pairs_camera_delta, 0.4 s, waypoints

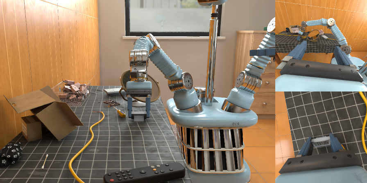R 5 86 947, 0 97 -25, -100 0 0, 56. L 536 -176 1148, -99 4 12, 11 -14 98, 94. Camera 326, 0 -97 -23

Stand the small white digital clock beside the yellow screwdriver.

R: position x=+0 y=+3 z=+0 grip=+12 | L: position x=+0 y=+0 z=+0 rotation rx=-0.1 ry=+0.0 rz=+0.0
